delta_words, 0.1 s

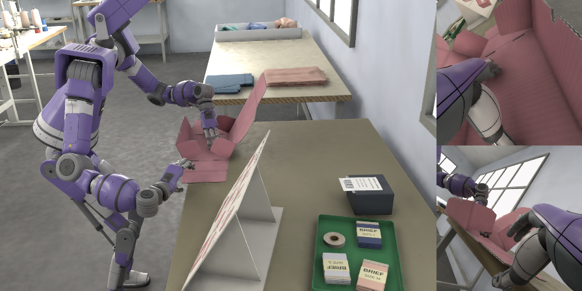R -164 762 1361, 40 58 71, 29 -82 50, 68, tips 15 6 124, 21 88 125, 4 88 125, -12 88 122. L -84 782 1682, 1 100 -2, -20 2 98, 96, tips 15 37 105, 21 -129 107, 4 -131 108, -13 -131 105. Base. Camera 1579, -2 43 90, 100 5 0

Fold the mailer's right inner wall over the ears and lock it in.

R right 8 up 1 away 19 tipaway 1 tipright 1 open 1t500500500i500500500m500500500r500501500 L left 4 down 11 away 3 tipaway 1 cw 1 tipleft 1t500498502i501500500m504510505r500501500 B500500500
